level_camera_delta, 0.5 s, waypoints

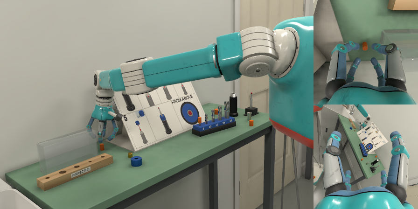R 675 184 1310, -98 17 -6, -4 14 99, 126, tips 0 -73 123, 72 0 123, 0 72 123, -72 0 123. L -225 440 1236, -16 98 7, -3 6 -100, 41, tips 0 27 123, 28 0 123, 0 -28 123, -27 0 123. Base. Camera 493, -1 26 97, 100 6 0

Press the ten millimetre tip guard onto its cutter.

R500500500 L498520501500500500486t500492500i492500500m500508500r506500500 B500500500
